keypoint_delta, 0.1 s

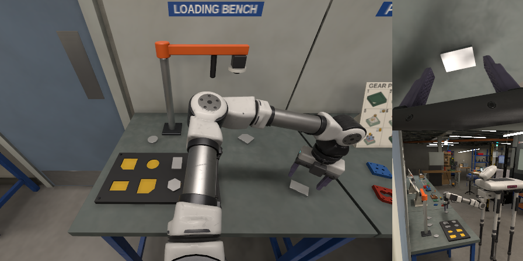R 382 482 324, -1 100 1, 82 2 -58, 78. Base. Head 0 39. Camera 1400, 0 63 78, 100 0 0

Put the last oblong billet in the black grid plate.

R499506499500499500501499501 B500500500 E501499
